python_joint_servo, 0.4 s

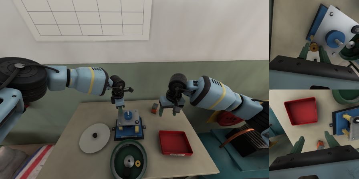R joints 86 44 -74 108 -98 99 62, 437 -207 203, 0 -1 -100, -1 100 -1, 70. L joints 116 11 -125 78 -67 63 161, 518 73 160, 1 0 -100, -97 -24 -1, 34. Torso joints 505. Base. Camera 118 -4 624, 80 -4 -60, -4 -100 0
right.servo_j([1.505, 0.764, -1.294, 1.891, -1.716, 1.727, 1.081])
right.gripper.move(0.070)
left.servo_j([2.018, 0.195, -2.180, 1.366, -1.176, 1.102, 2.812])
left.gripper.move(0.034)
torso.move(0.505)
base.move(0.000, 0.000, 0.000)

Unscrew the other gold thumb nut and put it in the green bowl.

left.servo_j([1.965, 0.229, -2.090, 1.367, -1.259, 1.159, 2.039])
